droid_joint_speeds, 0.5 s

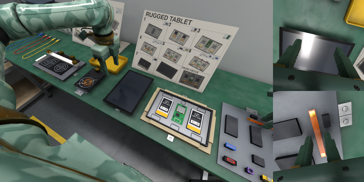R joints 98 50 -98 80 -119 94 -88, 577 -344 830, 0 0 -100, 100 1 0, 24. L joints 110 67 -95 116 130 -111 -5, 455 320 934, 0 0 -100, 100 1 0, 66. Torso joints 239. Base. Camera 175 36 1264, 53 29 -80, 49 -87 0

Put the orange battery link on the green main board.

[-0.04, -0.01, 0.00, -0.01, 0.00, -0.04, 0.01, 0.79, 0.00, 0.00, 0.00, 0.00, 0.00, 0.00, 0.00, 0.40, 0.000, 0.000, 0.000, 0.000]
